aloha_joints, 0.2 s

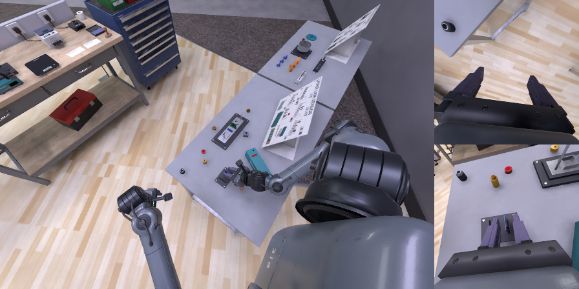R joints -23 56 -53 109 43 -29 -132, 291 -333 46, 72 -8 -69, -11 -99 0, 29. L joints 16 -9 -32 84 16 -102 51, 464 -9 147, -1 -5 -100, -56 83 -3, 94. Torso joints 631. Base. Camera 193 -55 895, 24 -40 -88, -86 -52 0
[0.271, -0.159, -0.551, 1.469, 0.271, -1.773, 0.898, 1.00, -0.397, 0.976, -0.929, 1.894, 0.755, -0.514, -2.296, 0.31, 0.631, 0.000, 0.000, 0.000]

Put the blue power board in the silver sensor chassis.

[0.271, -0.159, -0.551, 1.469, 0.271, -1.772, 0.898, 1.00, -0.391, 0.961, -0.932, 1.868, 0.749, -0.502, -2.292, 0.00, 0.631, 0.000, 0.000, 0.000]
